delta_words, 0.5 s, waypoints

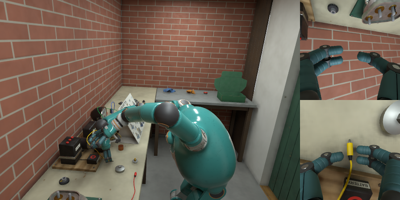R -226 731 1038, 16 99 3, 22 -1 -98, 23, tips 0 -21 130, 12 19 131, -12 19 131. L -272 512 833, -76 58 -29, 29 -10 -95, 26, tips 0 22 130, 12 -21 130, -12 -21 130. Base. Camera 752, 1 31 95, 100 -4 0

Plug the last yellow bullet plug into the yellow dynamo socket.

R right 1 down 7 tipaway 0 close 10t500506500i500495500m500495500 L right 0t500500500i500500500m500500500
